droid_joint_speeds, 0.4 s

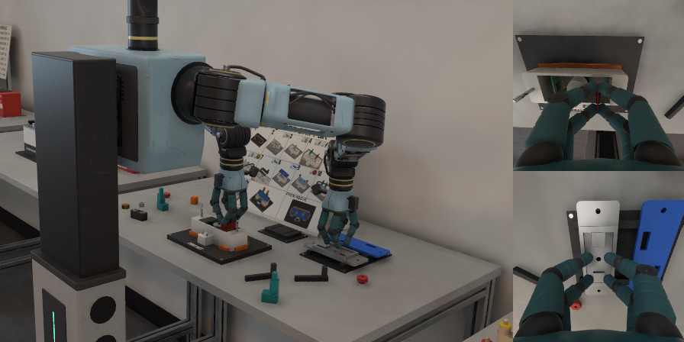R joints 82 37 -109 86 -95 66 -129, 499 -180 874, 0 0 -100, 100 1 0, 14, tips 19 -15 131, 19 15 131, -19 15 131, -19 -15 131. L joints 83 25 -109 116 -106 75 5, 333 43 904, 0 3 -100, 1 -100 -4, 0, tips 18 5 130, 19 -7 131, -19 -7 130, -19 5 130. Torso joints 771. Base. Camera -663 -1141 1422, 66 71 -25, 74 -67 4

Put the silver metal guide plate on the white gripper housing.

[0.00, 0.00, 0.00, 0.00, 0.00, 0.00, 0.00, 0.87, 0.000, 0.000, 0.000, 0.000, 0.000, 0.000, 0.000, 0.000, 0.000, 0.000, 0.000, 0.000, -0.04, -0.02, -0.03, -0.04, -0.05, -0.03, 0.00, 1.00, 0.000, 0.000, 0.000, 0.000, 0.000, 0.000, 0.000, 0.000, 0.000, 0.000, 0.000, 0.000, 0.000, 0.000, 0.000, 0.000]
